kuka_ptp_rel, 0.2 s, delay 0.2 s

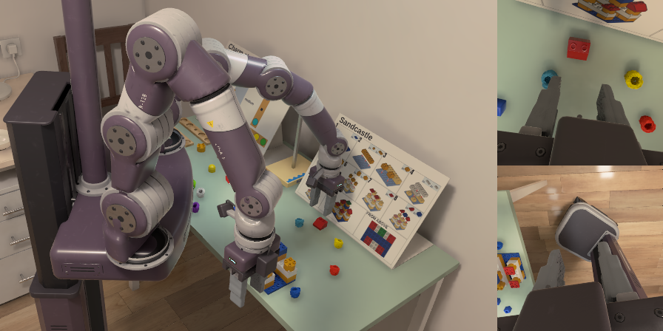R joints 24 3 3 143 0 31 22, 268 -282 321, -1 0 -100, -72 -69 1, 42. L joints 9 48 45 49 0 38 30, 522 262 95, -1 0 -100, 63 -78 0, 44. Torso joints 805. Base. Camera 189 -956 1057, 7 83 -56, 100 -4 7

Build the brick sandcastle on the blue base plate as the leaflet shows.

L: PTP_REL {A1 0.08, A2 2.13, A3 -0.85, A4 -1.35, A5 -0.56, A6 0.08, A7 0.72}
